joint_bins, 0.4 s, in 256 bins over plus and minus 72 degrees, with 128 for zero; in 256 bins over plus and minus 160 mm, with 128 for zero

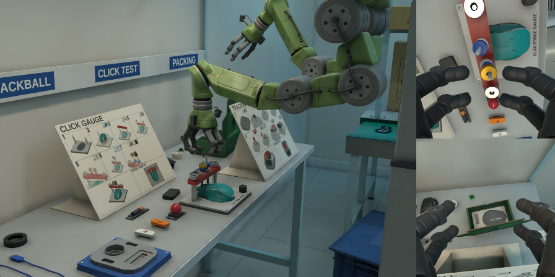R joints 22 -2 78 66 57 -127 125, 603 -352 428, 67 -6 -74, -9 -100 0, 74, tips 18 -45 146, 18 45 147, -18 45 147, -18 -45 147. L joints -5 -23 87 38 46 -129 38, 488 164 149, 0 0 -100, -97 22 0, 35, tips 19 25 131, 18 -26 130, -18 -25 131, -18 25 131. Torso joints 781. Base. Camera -142 1380 562, 43 -86 -25, -89 -45 1

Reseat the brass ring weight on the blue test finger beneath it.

128 128 128 128 128 128 128 151 128 128 128 128 128 128 128 128 128 128 128 128 133 126 128 127 125 132 140 70 128 128 128 128 128 128 128 128 128 128 128 128 128 128 128 128
